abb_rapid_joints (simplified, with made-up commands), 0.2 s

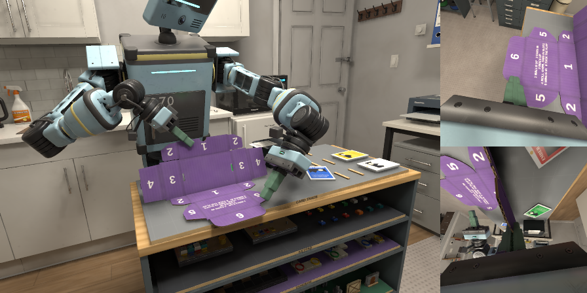R joints 70 36 -50 117 76 -72 147, 459 -49 152, 16 68 -72, -97 -2 -24, 3. L joints 94 10 -76 30 112 -68 96, 676 77 51, 6 -65 -76, -100 0 -8, 0. Torso joints 457. Base. Camera 1167 -229 343, -89 35 -28, 38 92 -5
T_ROB_R: MoveAbsJ [70.5,36.5,-49.5,116.7,75.7,-71.6,147.5], v10, fine, tool0;
T_ROB_R: g_MoveTo 2.6;
T_ROB_L: MoveAbsJ [94.0,10.3,-75.6,30.0,111.8,-67.9,96.3], v10, fine, tool0;
T_ROB_L: g_MoveTo 0.0;
Set_torso [456.8];
Set_base [0.0,0.0,0.0];

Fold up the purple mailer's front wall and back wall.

T_ROB_R: MoveAbsJ [65.8,39.4,-50.2,124.0,68.9,-67.8,149.0], v150, fine, tool0;
T_ROB_R: g_MoveTo 0.1;
T_ROB_L: MoveAbsJ [96.1,15.2,-73.2,31.5,112.5,-73.2,95.5], v300, fine, tool0;
T_ROB_L: g_MoveTo 40.0;
